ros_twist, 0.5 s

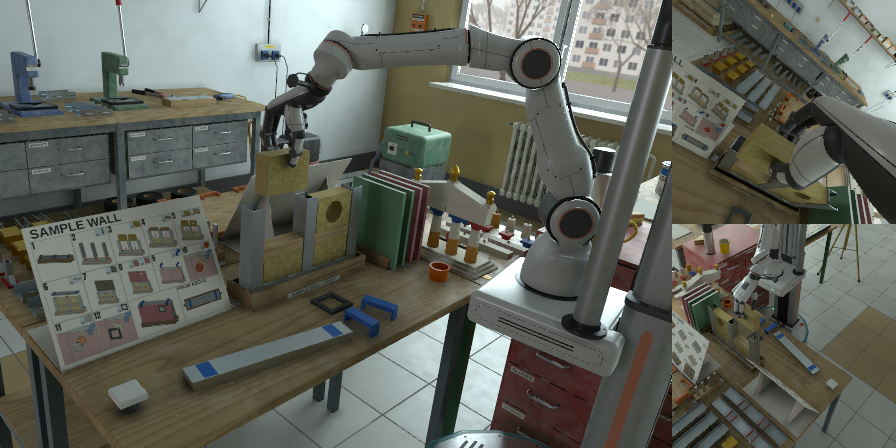R 677 298 387, 0 0 -100, 99 -11 0, 41, tips 21 34 177, 34 97 178, 9 97 178, -15 60 80, -31 59 73. Base. Camera -251 1315 759, 55 -75 -36, -78 -62 9

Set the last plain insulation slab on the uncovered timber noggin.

twist: {linear: {x: 0.035, y: -0.038, z: -0.037}, angular: {x: 0.00, y: 0.00, z: 0.00}}
gripper: {position: 0.026}
thumb: {thumb_x: 0.000, thumb_y: 0.000, thumb_z: 0.000}
index: {index_x: 0.000, index_y: 0.000, index_z: 0.000}
middle: {middle_x: 0.000, middle_y: 0.000, middle_z: 0.000}
ring: {ring_x: 0.000, ring_y: 0.000, ring_z: 0.000}
little: {little_x: 0.000, little_y: 0.000, little_z: 0.000}
cmd_vel: {linear: {x: 0.000, y: 0.000}, angular: {z: 0.000}}
